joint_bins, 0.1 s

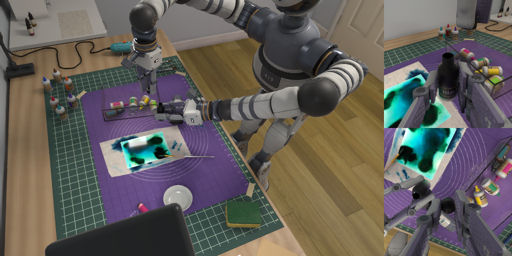R joints 137 19 68 62 -61 -92 -154, 516 -144 944, 0 1 -100, 21 -98 -1, 18. L joints 130 16 46 109 -20 34 136, 508 -88 867, 61 -73 -32, -77 -63 -2, 25. Torso joints 397. Camera 839 476 1529, -42 -51 -75, -80 60 5

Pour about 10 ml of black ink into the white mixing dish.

126 132 125 123 127 128 157 19 133 127 120 131 135 136 124 33 128
